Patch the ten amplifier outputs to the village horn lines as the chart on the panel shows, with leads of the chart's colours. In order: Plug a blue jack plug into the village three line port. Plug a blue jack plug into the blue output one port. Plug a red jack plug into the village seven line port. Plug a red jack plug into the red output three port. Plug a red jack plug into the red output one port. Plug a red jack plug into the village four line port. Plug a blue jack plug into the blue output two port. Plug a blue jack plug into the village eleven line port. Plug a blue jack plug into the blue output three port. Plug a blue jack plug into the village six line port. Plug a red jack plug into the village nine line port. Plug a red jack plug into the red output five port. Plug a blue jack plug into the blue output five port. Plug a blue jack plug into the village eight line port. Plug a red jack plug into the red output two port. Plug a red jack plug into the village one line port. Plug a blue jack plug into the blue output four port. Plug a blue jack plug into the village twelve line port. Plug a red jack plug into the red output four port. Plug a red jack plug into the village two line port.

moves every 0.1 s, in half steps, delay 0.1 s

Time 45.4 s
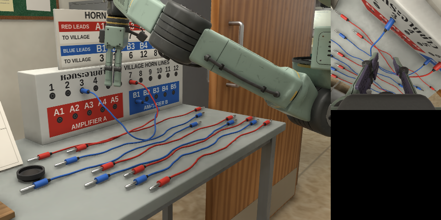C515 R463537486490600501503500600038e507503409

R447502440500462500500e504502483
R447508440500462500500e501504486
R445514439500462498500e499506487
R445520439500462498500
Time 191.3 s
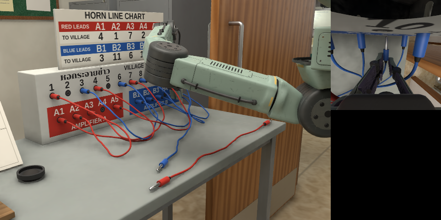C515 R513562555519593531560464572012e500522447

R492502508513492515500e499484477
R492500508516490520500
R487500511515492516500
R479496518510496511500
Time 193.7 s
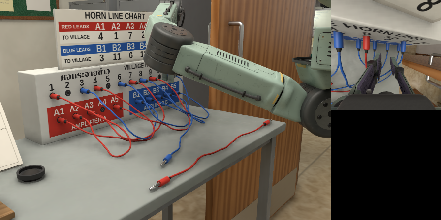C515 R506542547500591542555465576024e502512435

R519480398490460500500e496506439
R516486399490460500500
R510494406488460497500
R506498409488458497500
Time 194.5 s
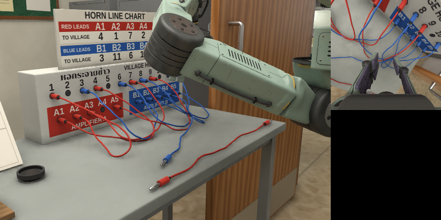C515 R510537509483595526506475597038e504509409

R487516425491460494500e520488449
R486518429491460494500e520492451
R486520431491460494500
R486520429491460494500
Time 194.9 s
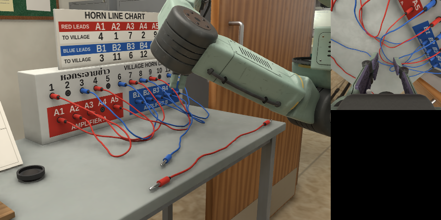C515 R509540495481597517481479596038e509506398

R486520429494460492500
R486520429494460492500
R488522429496460493500
R490526430496460491500e529502447
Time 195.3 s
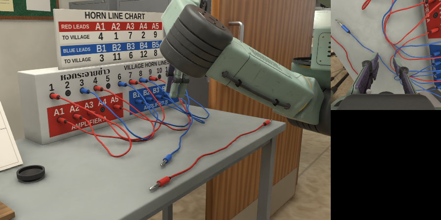C515 R506544479482598506450486586038e513507388

R491528428496462491500
R491530428496462491500
R491536426496460491500
R494538424496460491500
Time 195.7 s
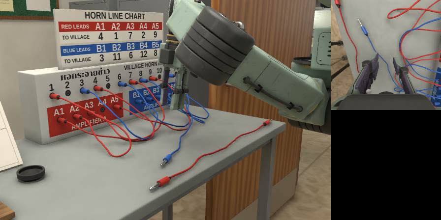C515 R504550464488599499428492569038e519508376

R496540425498460491500e547508443
R497544425498462491500e555500443
R497546437499468494500
R498548450499476496500
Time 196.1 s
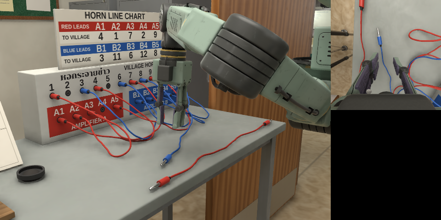C515 R503557450494600496412497548038e529511365

R499540471500484498500
R501528488
R500516498
hold
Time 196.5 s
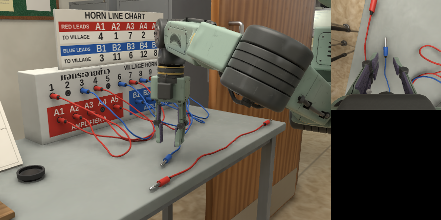C515 R503566442498600495406499534038e533515359

hold
R500498500
R500502500500500498484
R500516500
R500530502
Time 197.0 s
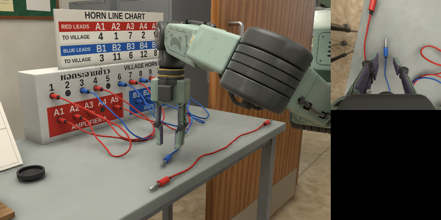C515 R503568441498600495406500534037e533515359

R500540502
R500538502
R500526500
hold
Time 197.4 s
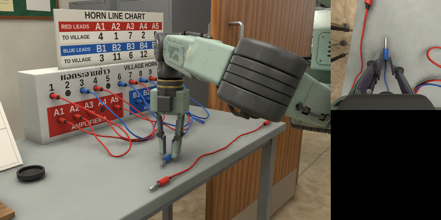C515 R503575442499600495406500534022e531518359

hold
R500500500500500500478
hold
R500500500
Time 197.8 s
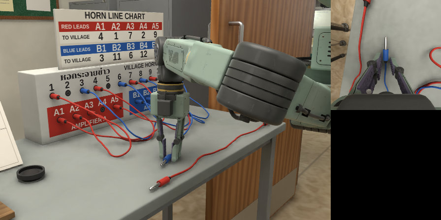C515 R503576442499600495406500534020e531519359

hold
hold
hold
hold
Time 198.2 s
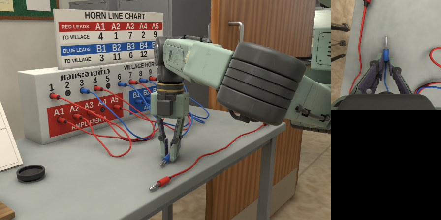C515 R503576442499600495406500534013e531519359

hold
hold
hold
R502476507500502500500
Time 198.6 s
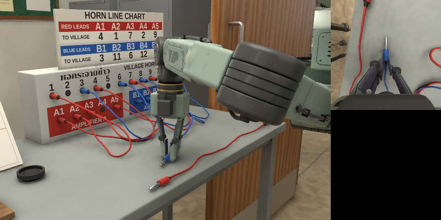C515 R503576442499600495406500534012e531519359

R505452520500506500500e493470519
R512438546498518500500
R516440572498530500500
R519446585500538500500
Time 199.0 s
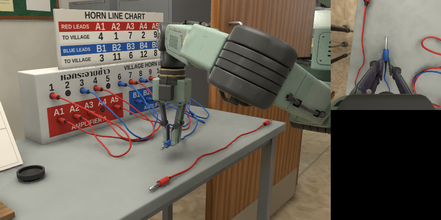C515 R504566448498600495409500542012e529514362

R518450587502538500500
R518454589500540500500
R518460589500540500500e458474580
R518464587500540500500
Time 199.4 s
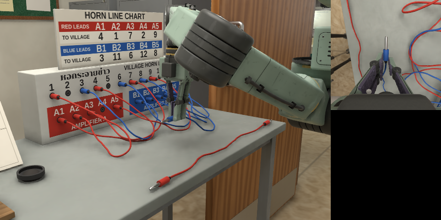C515 R507557464497600495422500563012e518509378

R519466585502538499500
R518470589502540499500
R518474589502540500500
R518476589500540502500
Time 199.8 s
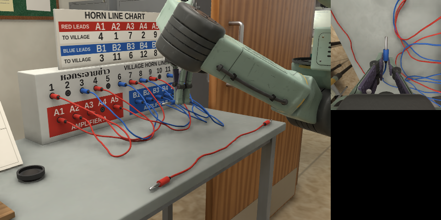C515 R511550484496600497446501584012e511505395

R518480587500538500500e483488588
R518482587502540500500
R518482589502540500500
R518482587502540500500
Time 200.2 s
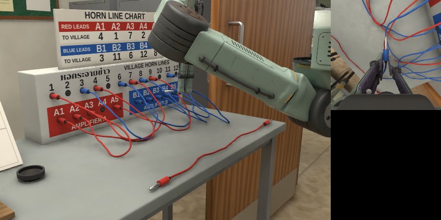C515 R515545502495600497472501596012e506503414

R518482589502540500500
R518482589502540500500e504498587
R518484587502538500500e510496587
R519486585502538500500e513500583
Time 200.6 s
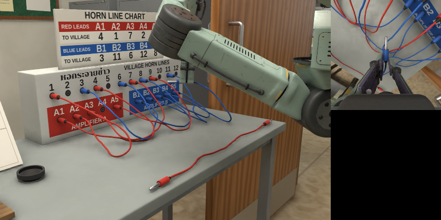C515 R518542521495600499500501600012e505503433

R518490587502540500500e515506582
R518490589502540500500
R518492589501540502500
R518494587501538502500
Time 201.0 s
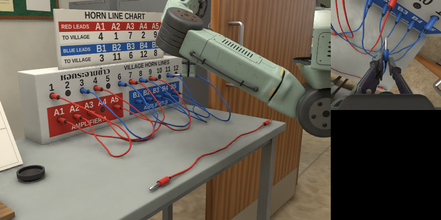C515 R522539536495600500524501597012e509504451

R518498589502540500500
R518500589502540500500e538508579
R515504582502536500500e540506571
R509514572501530502500
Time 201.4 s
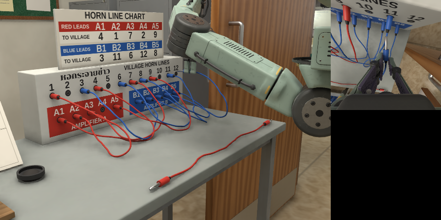C515 R526539556496600502553501585012e515506468

R502524558502522500500
R495528538502514500500
R491524518
R493514504
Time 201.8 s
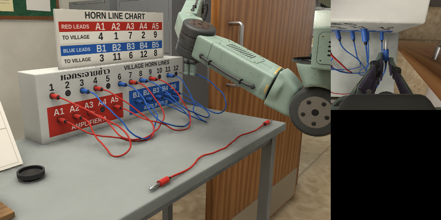C515 R526543567496600502565501576012e521510479

hold
R500500500
hold
hold
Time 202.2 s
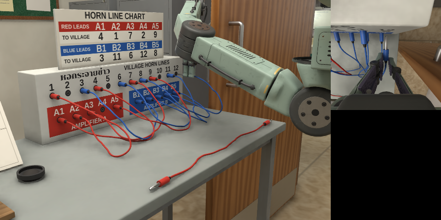C515 R526544567496600503565501576012e521511479

hold
R492500506
R484500515502500499500
R481500518504500501500
R481500518507500506500
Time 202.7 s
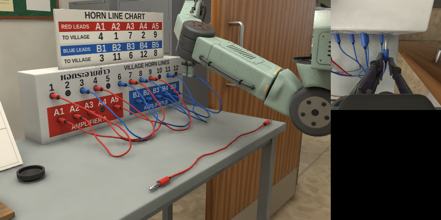C515 R524544568496600503565500576012e521511481

R481500518506500508500
R478500522506500508500
R474498524
R474498524505502505500
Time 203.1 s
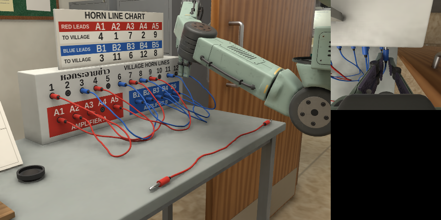C515 R521544571493600506564500577012e523511482

R479500520
R489500512
hold
hold
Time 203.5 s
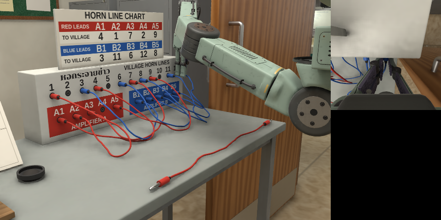C515 R518544574492600506564501576012e525512485

hold
hold
hold
hold
R497500505
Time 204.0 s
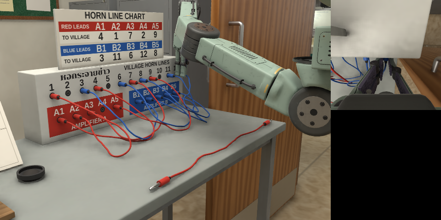C515 R518544574492600506564501577012e525512485

R501500502505502503510e492490484
R502500500
hold
R500500498502500500500
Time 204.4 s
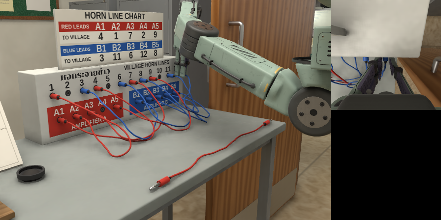C515 R518544574491599508565500576022e524511483

R500496498
R507480487500498500500
R514464468500496500516
R508466434500486500500
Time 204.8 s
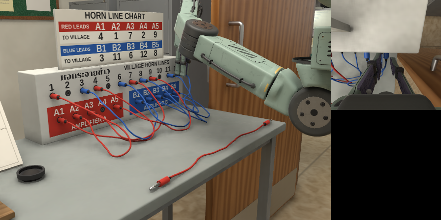C515 R519542572491599508564500577023e523510482

R494480404500476500500
R486496388499470498500e444482400
R485502383499468498500e451484396
R486506381497468497500e458490393
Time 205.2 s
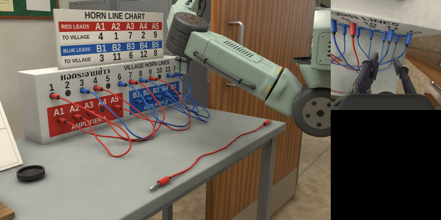C515 R518539553489599507550499586039e514506466

R486510381497468497500e462496394
R485516385497468495500e470498394
R485518385499468498500
R485520385499468498500
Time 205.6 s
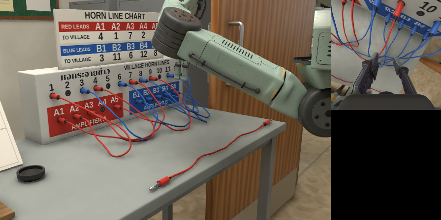C515 R516541529489599504530499595039e506504443

R485522383497468497500
R485524383497468495500e496508390
R485524385497468495500e504508388
R485526385499468498500
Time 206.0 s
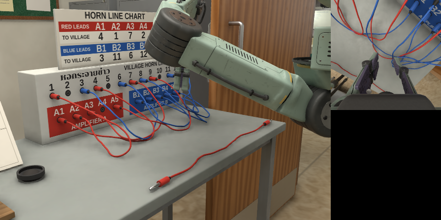C515 R513545506490599502508499600039e504506421

R485526385499468498500
R485526385499468498500
R484526387499468498500e531522390
R485528385499468498500e539524390
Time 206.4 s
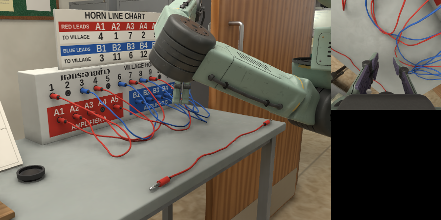C515 R510550482491600500486499599039e507510398

R485526383499468498500e547528390
R485524383499470498500e554532396
R484522387499470498500e574512399
R485524383499468498500e590502398
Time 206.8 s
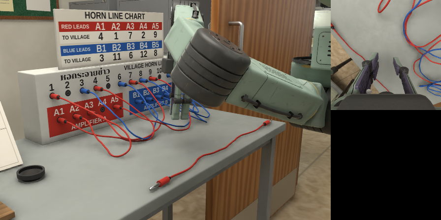C515 R507556459492600498465499594039e517516375

R487522386499468498500e592506409
R485520385500468498500e600504417
R485518385500468498500e606496429
R486514388499470498500e597504441
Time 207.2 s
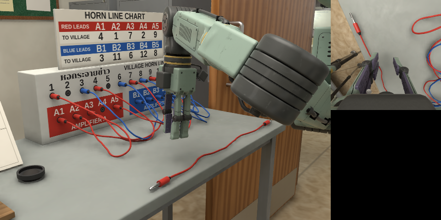C515 R504560435494600497445499583039e536517356

R487514392499470498500e584518450
R488520406500474500500
R491522428500480500500
R494524457498488500500
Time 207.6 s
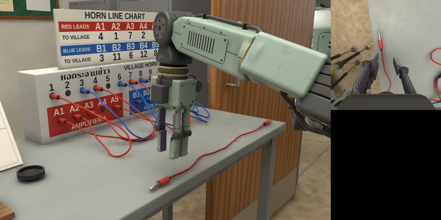C515 R502564415496600497430499571039e554520345

R496522481
R499514496
hold
hold
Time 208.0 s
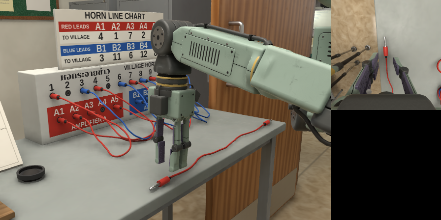C515 R502567411496600496427500568039e558524343

hold
R498516500500492500484
R499534498500486500500
R498544500500488500500
R500540500e503512497
